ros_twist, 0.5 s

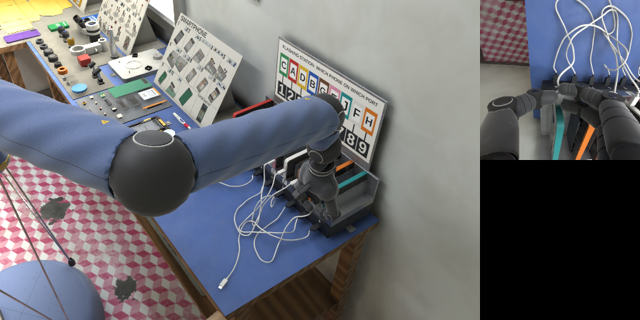R 766 -668 112, 18 13 -98, -1 99 13, 1, tips 0 -15 159, 15 6 160, -15 12 161. Base. Camera 107 -1206 1001, 45 60 -66, 81 -59 1

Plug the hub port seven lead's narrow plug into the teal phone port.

twist: {linear: {x: 0.003, y: 0.001, z: -0.003}, angular: {x: 0.00, y: 0.00, z: 0.00}}
gripper: {position: 0.000}
thumb: {thumb_x: 0.000, thumb_y: 0.002, thumb_z: -0.001}
index: {index_x: 0.000, index_y: -0.002, index_z: -0.001}
middle: {middle_x: 0.000, middle_y: 0.000, middle_z: 0.000}
cmd_vel: {linear: {x: 0.000, y: 0.000}, angular: {z: 0.000}}
